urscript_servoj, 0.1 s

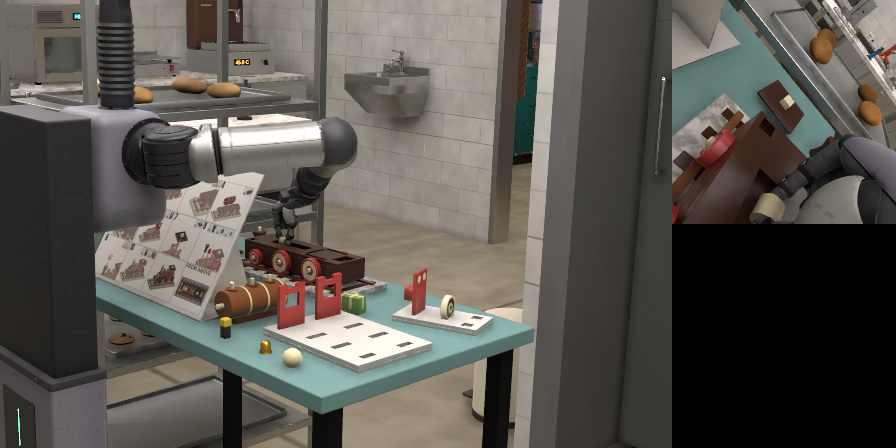R joints 98 34 67 97 -59 -38 -43, 472 34 78, 1 3 -100, 6 100 3, 5, tips 13 26 104, 13 51 105, 6 37 55, -8 34 50. Torso joints 829. Base. Camera -897 -1678 615, 65 73 -22, 75 -66 2
servoj([1.7142, 0.5971, 1.1625, 1.6895, -1.0256, -0.6615, -0.7440])
rq_move(239)
set_thumb([0.013, 0.026, 0.104])
set_index([0.013, 0.051, 0.105])
set_middle([0.006, 0.037, 0.055])
set_ring([-0.008, 0.034, 0.050])
set_torso([0.829])
set_base([0.000, 0.000, 0.0000])

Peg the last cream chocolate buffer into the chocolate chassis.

servoj([1.7188, 0.5985, 1.1642, 1.6907, -1.0231, -0.6655, -0.7427])
rq_move(255)
set_thumb([0.013, 0.034, 0.102])
set_index([0.014, 0.044, 0.103])
set_middle([0.006, 0.038, 0.054])
set_ring([-0.008, 0.035, 0.049])
set_base([0.000, 0.000, 0.0002])
